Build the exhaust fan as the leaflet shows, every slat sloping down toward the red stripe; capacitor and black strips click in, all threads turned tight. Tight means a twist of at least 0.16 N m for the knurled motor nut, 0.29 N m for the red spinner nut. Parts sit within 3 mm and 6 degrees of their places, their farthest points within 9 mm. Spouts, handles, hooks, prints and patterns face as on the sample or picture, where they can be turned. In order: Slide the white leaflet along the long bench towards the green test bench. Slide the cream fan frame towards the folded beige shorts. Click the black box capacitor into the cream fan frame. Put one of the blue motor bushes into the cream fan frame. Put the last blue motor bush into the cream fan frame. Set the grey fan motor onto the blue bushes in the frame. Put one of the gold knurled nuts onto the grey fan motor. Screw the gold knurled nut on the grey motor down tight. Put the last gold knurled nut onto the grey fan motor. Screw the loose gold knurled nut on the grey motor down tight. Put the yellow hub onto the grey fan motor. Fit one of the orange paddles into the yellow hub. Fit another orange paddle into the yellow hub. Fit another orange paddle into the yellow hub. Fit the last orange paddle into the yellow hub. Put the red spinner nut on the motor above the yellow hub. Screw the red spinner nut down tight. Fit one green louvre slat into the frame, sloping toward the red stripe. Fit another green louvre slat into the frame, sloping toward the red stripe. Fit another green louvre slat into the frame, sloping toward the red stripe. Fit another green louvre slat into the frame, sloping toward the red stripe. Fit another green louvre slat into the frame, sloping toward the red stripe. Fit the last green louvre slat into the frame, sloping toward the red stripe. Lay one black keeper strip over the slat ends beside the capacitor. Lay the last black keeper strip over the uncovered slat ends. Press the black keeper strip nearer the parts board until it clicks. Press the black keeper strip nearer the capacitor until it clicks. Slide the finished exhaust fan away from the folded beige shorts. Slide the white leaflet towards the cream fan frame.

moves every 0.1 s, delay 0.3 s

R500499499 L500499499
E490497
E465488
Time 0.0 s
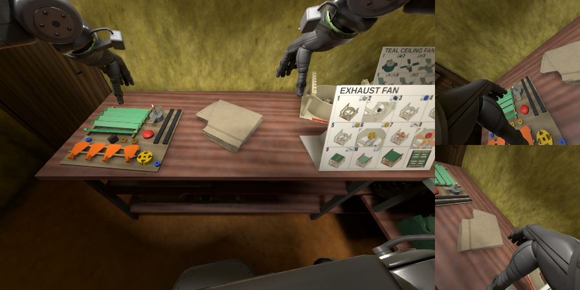C547 R542545338501600500484500599081t513490603i518589604m503590605r489590602l476588586e601503264 L438553344500600500516500401080t513510603i518411604m503410605r489410602l476412586e393512261 E491547

E431477
E400467
E383462
E385462
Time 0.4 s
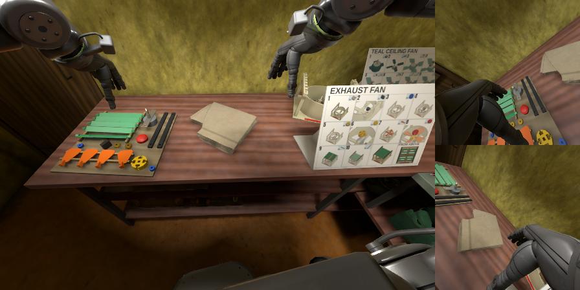C546 R534545341501600500477500597081t513490603i518589604m503590605r489590602l476588586e599503271 L430553339500600500523500403080t513510603i518411604m503410605r489410602l476412586e391513254 E487546

E406469
E440480
hold
hold
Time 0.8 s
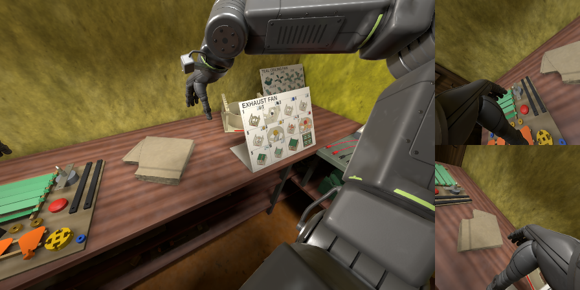C537 R480548344501600500436500577081t513490603i518589604m503590605r489590602l476588586e569506310 L388557295500600500564500423080t513510603i518411604m503410605r489410602l476412586e391516201 E460537

hold
hold
hold
hold
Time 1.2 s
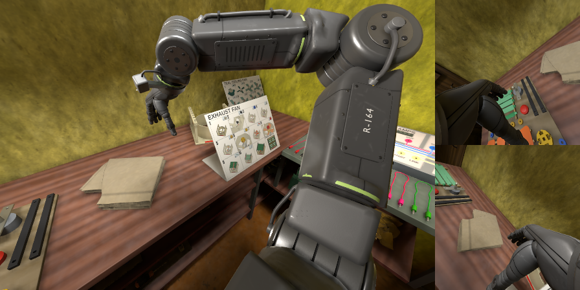C534 R462549340501600501425500566081t513490603i518589604m503590605r489590602l476588586e556508320 L379558277500600500575500434080t513510603i518411604m503410605r489410602l476412586e396517185 E451534

hold
R501496499e499496500 L501496499e500497501
R501489499e499490500 L501490499e500490501
R501480499e499482500 L501481499e500482501
R501472499e499476500 L501472499e500476501
R501467499e498472499 L501467499e500473501
R501468499e498471500 L501468499e500472501
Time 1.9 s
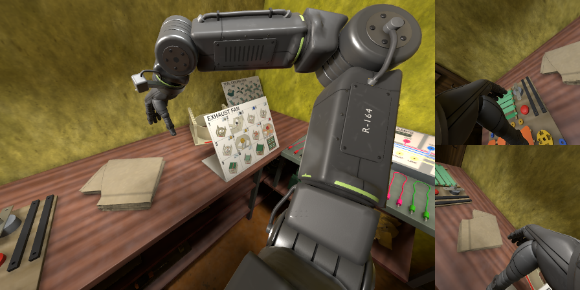C534 R462549339501600500425500566081t513490603i518589604m503590605r489590602l476588586e556508319 L379558277500600500575500434080t513510603i518411604m503410605r489410602l476412586e397518185 E451534

R500471498e499471500 L500470499e500472501
R500473498e499472501 L500472499e500472501
R500472499e499472500 L500472499e500472501
R501472499e499472500 L501472499e500473501
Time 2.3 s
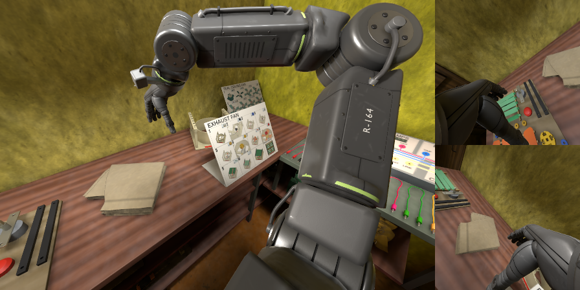C534 R462548340501600501425500566081t513490603i518589604m503590605r489590602l476588586e556508319 L379556277500600500575500434080t513510603i518411604m503410605r489410602l476412586e397518185 E451534

R501471499e499472500 L501472499e500473501
R501473499e499473501 L501473499e499473501
R501473499e499472501 L501473499e499473501
R501474499e499472501 L501474499e499473500
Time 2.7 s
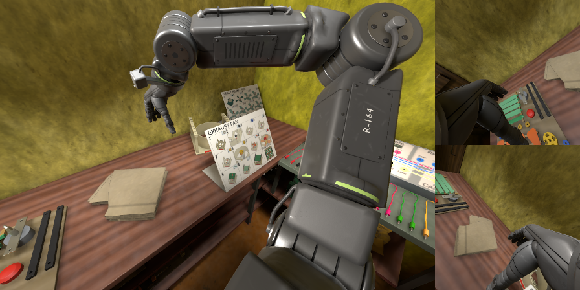C534 R462548339501600500425500566081t513490603i518589604m503590605r489590602l476588586e556507319 L379556277500600500575500434080t513510603i518411604m503410605r489410602l476412586e397517185 E451534

R501478499e499474502 L501478499e499474500
Re499482502 L501486498
R501493499
hold
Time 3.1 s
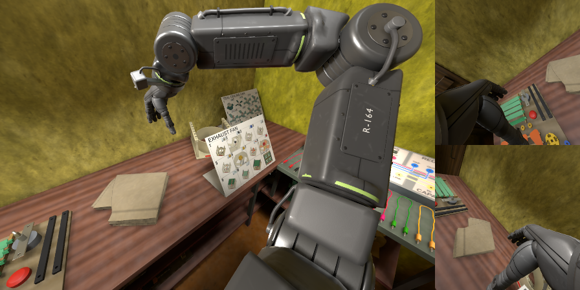C534 R462548339501600501425500566081t513490603i518589604m503590605r489590602l476588586e556508319 L379557277500600500575500434080t513510603i518411604m503410605r489410602l476412586e397518185 E451534

hold
hold
B502496496
B506488488
L501499501 B512477476
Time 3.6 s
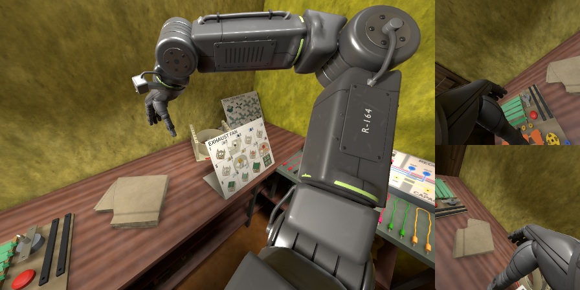C534 R462550339501600500425500566081t513490603i518589604m503590605r489590602l476588586e556508320 L379558277500600500575500434080t513510603i518411604m503410605r489410602l476412586e397517185 E451534

B517466465
B521457456
B524449448
B526443442
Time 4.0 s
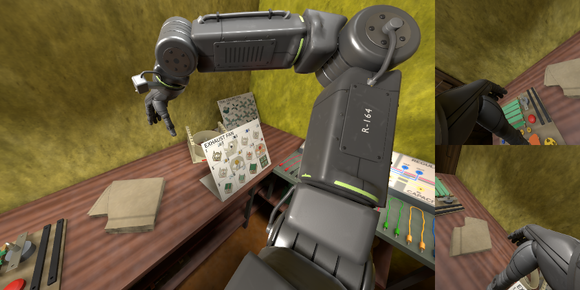C534 R462549340501600501425500566081t513490603i518589604m503590605r489590602l476588586e556508322 L379558278501600501575500434080t513510603i518411604m503410605r489410602l476412586e397518188 E451534

B527440439
L503498498 B528440438
B527441439
B526444443
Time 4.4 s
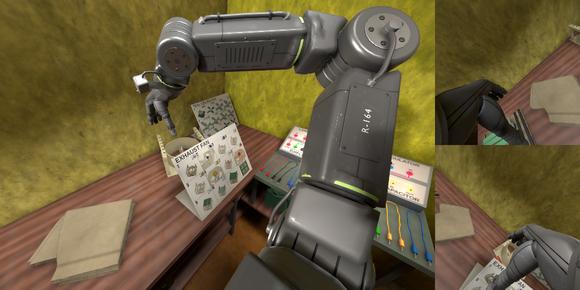C534 R463550340501600500425500566081t513490603i518589604m503590605r489590602l476588586e557508320 L379558277500600500575499434080t513510603i518411604m503410605r489410602l476412586e397517185 E451534

B523449449
B520457456
R500498495 B516466465
B512477476
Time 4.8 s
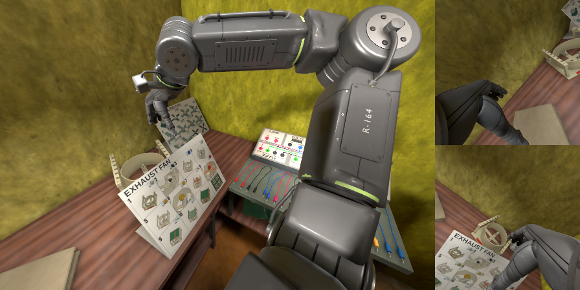C534 R463550339501600500425500566081t513490603i518589604m503590605r489590602l476588586e556508319 L379558277500600499575499434080t513510603i518411604m503410605r489410602l476412586e397517184 E451534

B506488487
hold
hold
hold
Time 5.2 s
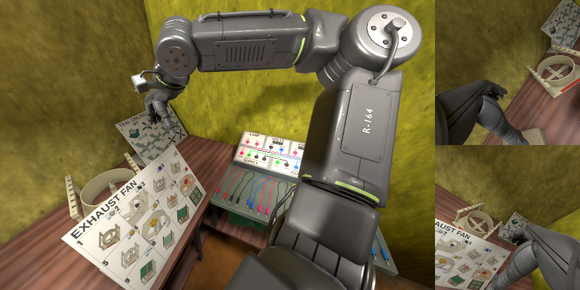C535 R462550339500600500425500566081t513490603i518589604m503590605r489590602l476588586e556507318 L379558276500600499575500434080t513510603i518411604m503410605r489410602l476412586e396517184 E451534

hold
hold
hold
hold
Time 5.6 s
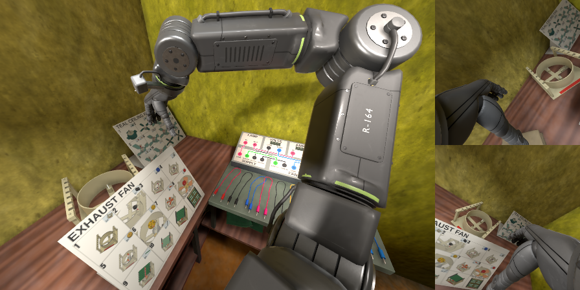C534 R462549339501600501425500566081t513490603i518589604m503590605r489590602l476588586e556508320 L379558277500600500575500434080t513510603i518411604m503410605r489410602l476412586e397518185 E451534

hold
hold
hold
hold
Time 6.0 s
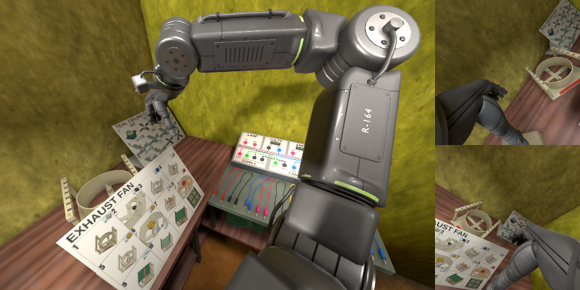C534 R462550339501600500425500566081t513490603i518589604m503590605r489590602l476588586e556508319 L379558277500600500575500434080t513510603i518411604m503410605r489410602l476412586e396517185 E451534

hold
E509502
E531507
E564515
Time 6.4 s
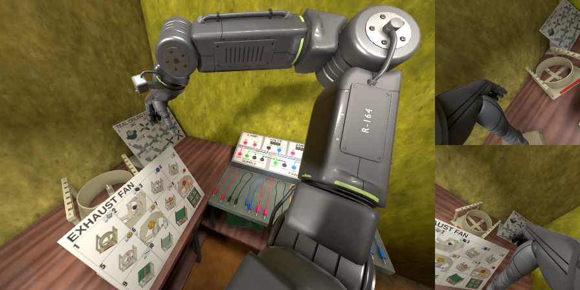C534 R462550339501600501425500566081t513490603i518589604m503590605r489590602l476588586e556508320 L379558277500600500575500434080t513510603i518411604m503410605r489410602l476412586e397517185 E451534

E598522
E626529
E642532
E646533
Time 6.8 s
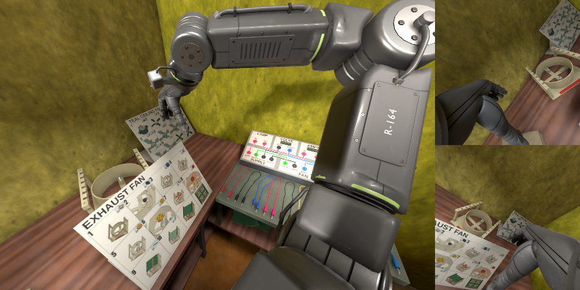C536 R474549343501600500432500574081t513490603i518589604m503590605r489590602l476588586e565507313 L385557289500600500568500427080t513510603i518411604m503410605r489410602l476412586e393517196 E457536

E637531
E615526
E582519
hold
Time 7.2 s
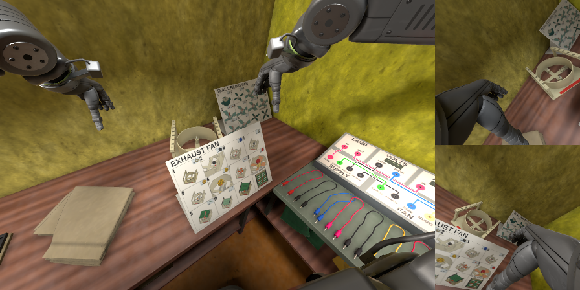C543 R539546339501600500481500598081t513490603i518589604m503590605r489590602l476588586e600504266 L434555341500600500519500402080t513510603i518411604m503410605r489410602l476412586e392514258 E489543

hold
hold
hold
hold
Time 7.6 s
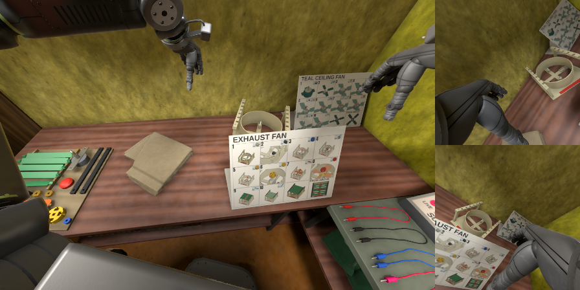C548 R578544316501600500520500598081t513490603i518589604m503590605r489590602l476588586e607502225 L482553358500600500480500402080t513510603i518411604m503410605r489410602l476412586e411512297 E512548

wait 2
L501505496498498498500t500496501i500504501m500504500r500505500l500503502
L502513492495496496500t500490501i500510501m500510500r500510500l500507504
L505526485491493492500t500489501i500513501m500512500r500512500l500509504
L506537480487490489500t500488500i500512500m500512500r500512500l501510504
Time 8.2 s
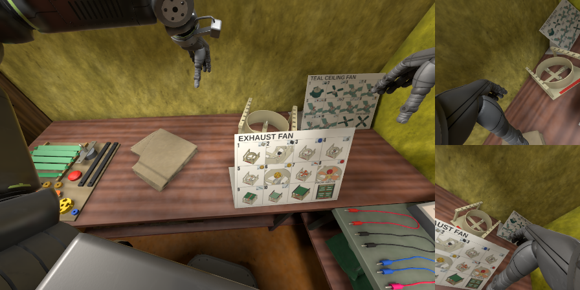C549 R582544312501600500525500597081t513490603i518589604m503590605r489590602l476588586e607502220 L488552358500600500476500403080t513510603i518411604m503411605r489410602l476412586e414512301 E514549

L508546476485488486500t500489500i500511500m500512500r500512500l501509502
L509551473483487484500t500489500i500511500m500512500r500512500l500511501e490520507
L509553471483486482500t500488500i500511500m500512500r500512500l500512500e488522506
L509553470483486481500t500496500i500501500m500501500r500505500l500505500e487524505
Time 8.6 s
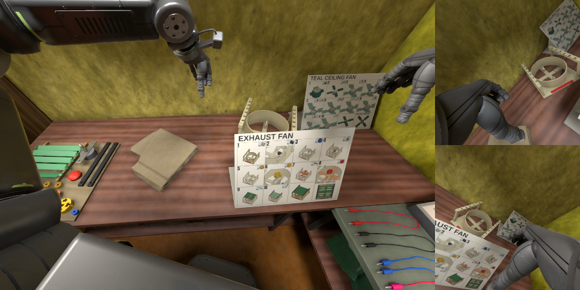C549 R582544312501600500525500597081t513490603i518589604m503590605r489590602l476588586e607502220 L490561354509599490483491402058t513496605i518427606m503425605r490425602l477423591e413515302 E514549

L509554470484485480500t501489498i500504499m500502499r500504500l500504500e486527505
L510555470485485479500t500499500i500503500m500503500e486530505
L510555470486485479500t500499500i500503500m500501500e486532505
L510555470487486479500t500492499i500506499m500503500e486534505
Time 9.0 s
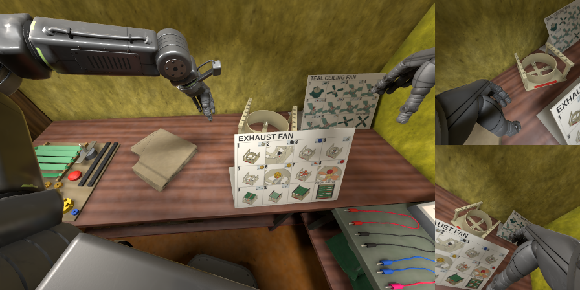C549 R582544312501600500525500597081t513490603i518589604m503590605r489590602l476588586e607502220 L494578344531592475495475403037t513485605i518436606m503435605r490437602l477435592e409521304 E514549

L512553470489487480500t500498500i500502500m500501500
L514550472490488482500t500491498i500505499m500503499
L517542476492491485500t499504500i500497500m500501500
L518533480494493489500t499505501
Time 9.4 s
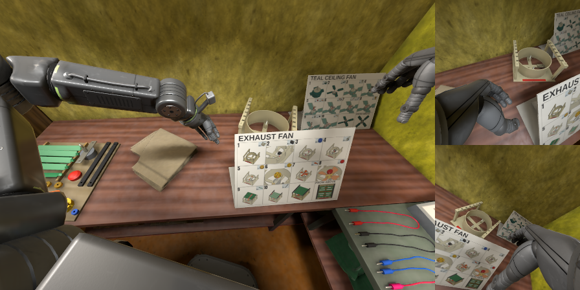C549 R582544312501600500525500597081t513490603i518589604m503590605r489590602l476588586e607502220 L498594336553579469503462407029t513481604i518440605m503437605r490439602l477437592e405531305 E514549

L520526484497496493500
L520520488498497495500
L521517490
L522515492e521514514
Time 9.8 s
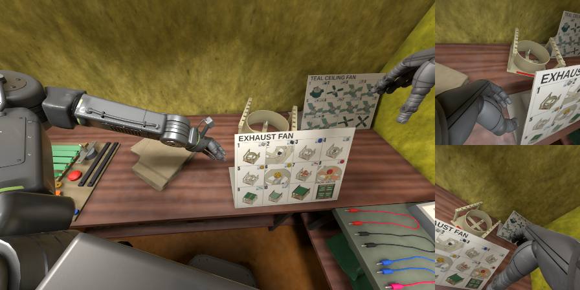C549 R582544312501600500525500597081t513490603i518589604m503590605r489590602l476588586e607502220 L504609327570564469506452412029t512481604i518440605m503439605r490439602l477437592e405543309 E514549

L523515492e526511515
L523514493
L521512493
L517510494t501496500i500502500m500502500r500503500l500503500
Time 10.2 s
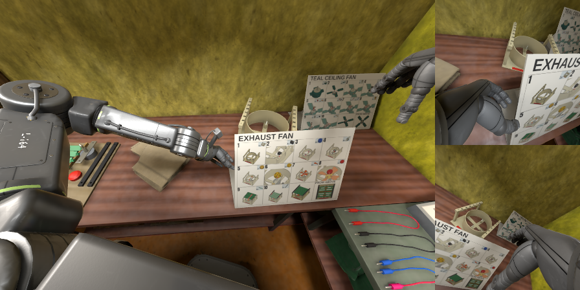C549 R582544312501600500525500597081t513490603i518589604m503590605r489590602l476588586e607502220 L510615325573562470506451413031t512482605i518439605m503439605r490439602l477437592e410549313 E514549

L510506496t501494500i500504500m500505500r500505500l500505500
Lt500494500r500505500l500505500
Lt500495500i500504500m500505500r500505500l500505500
Lt500496500i500503500m500505500r500505500l500505500
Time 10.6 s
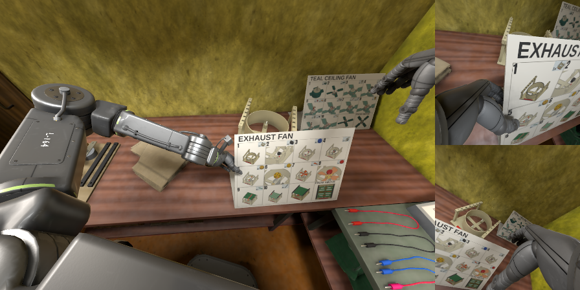C549 R582545312501600500525500597081t513490603i518589604m503590605r489590602l476588586e606502220 L518620323573562470506451413027t512480605i518440605m503440605r490440602l477439592e417553317 E514549

Lt500495500i500504500m500505500r500505500l500505500
Lt500495500i500504500m500505500r500505500l500505500
Lt500495500i500504500m500505500r500505500l500505500
Lt500495500i500504500m500505500r500505500l500505500
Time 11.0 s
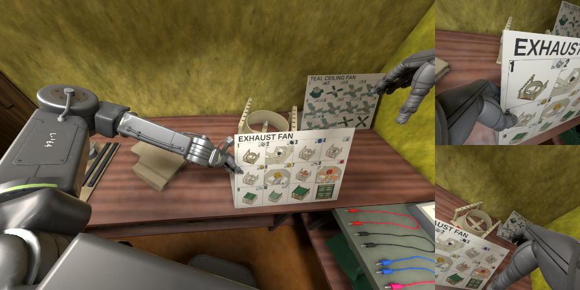C549 R582545312501600500525500597081t513490603i518589604m503590605r489590602l476588586e607502220 L519620322573562470506451413017t513475605i518444605m503446605r490446602l477445592e419554317 E514549

Lt500495500i500504500m500505500r500506500l500505500
Lt500500499i500504500m500505500r500505500l500505500
Li500504500m500504500
L500500499i500504500m500500499r500501499
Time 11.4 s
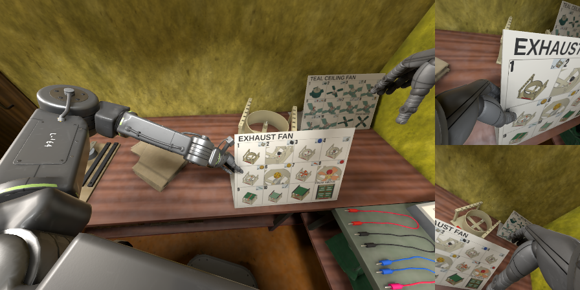C549 R582545312501600500525500597081t513490603i518589604m503590605r489590602l476588586e607502220 L519620322573562470506451413005t513469605i518450605m503453605r490453602l476452592e418554317 E514549

Li500504500
Lm500501500r500501500l501502500
Lt501491497i500503498m500504499r500501500l501503500
Lt502483494i499506496m500506498r501502499
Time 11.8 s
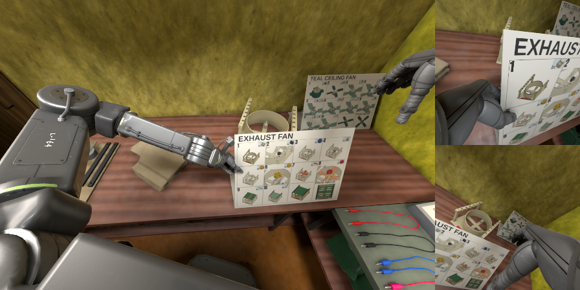C549 R582545312501600500525500597081t513490603i518589604m503590605r489590602l476588586e607502220 L519620322573562470506451413002t513470604i518455605m503456605r489456602l476456592e418554317 E514549

L499499498t502479491i499509495m500506497r501504498
Lm501506497
Lm501507497
Lt502482492
L499499499
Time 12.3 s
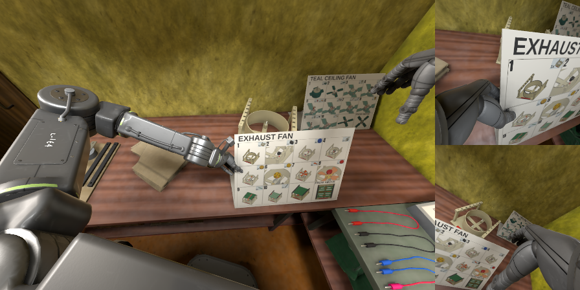C549 R582545312501600500525500597081t513490603i518589604m503590605r489590602l476588586e607502220 L519620322573562470506451413000t513467603i517456604m503457605r490457602l477459592e419554317 E514549

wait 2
L506499499t503475488i500512495m501509495
L513499500t504473486i499513494m501510494r501505498
L520499500t504472485l500501500
L524499501
L526499500e526501509
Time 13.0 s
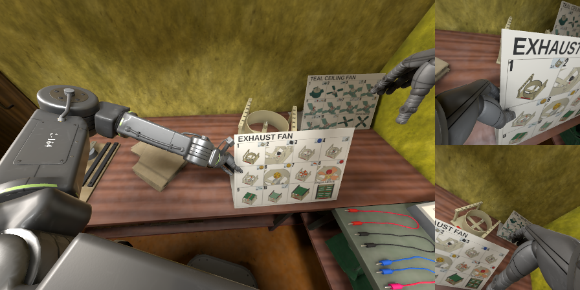C549 R582545312501600500525500597081t513490603i518589604m503590605r489590602l476588586e607502220 L519620322573562470506451413000t513467603i519457604m503457605r490457602l477459592e419554317 E514549

L525499501e527500508
L523499500e524500507
L519499500i494513493e521500505
L513499500
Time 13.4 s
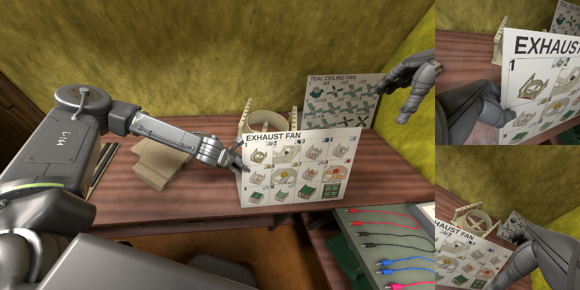C549 R582545312501600500525500597081t513490603i518589604m503590605r489590602l476588586e607502220 L525620323573562470506451413000t514468604i523458604m503458605r490458602l477460592e426555320 E514549

hold
hold
L499499499i501513494m501510495
hold
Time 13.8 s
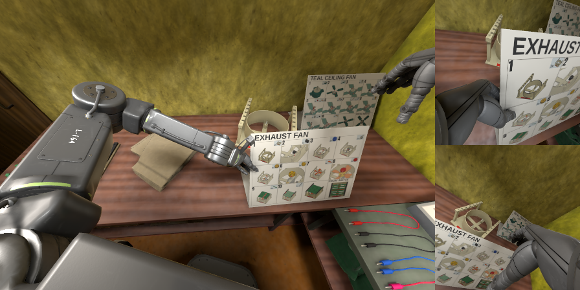C549 R582544312501600500525500597081t513490603i518589604m503590605r489590602l476588586e606502220 L533620323573562470506451413000t513467604i517457604m503457605r490457602l477460592e433555322 E514549

hold
hold
L508499500
L517499500
